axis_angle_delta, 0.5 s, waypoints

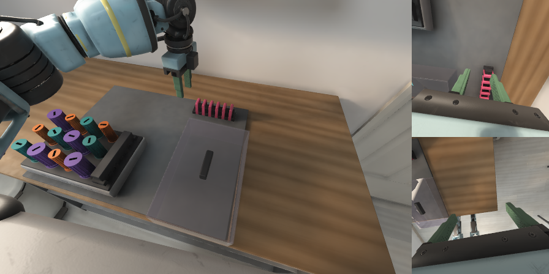R 411 -282 1083, 0 0 -100, 0 -100 0, 110. L 631 169 905, -1 0 -100, 98 -17 -1, 46. Base. Head 11 52. Camera 212 15 1225, 60 12 -79, 20 -98 0

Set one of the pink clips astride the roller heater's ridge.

right position: 0.0 0.0 0.0; rotation: 0.98 -0.18 -0.04 0.1
left position: 3.0 -3.4 -2.1; rotation: -0.04 -0.08 1.00 6.2
base: 0.0 0.0 0.0
head: -0.8 -0.2
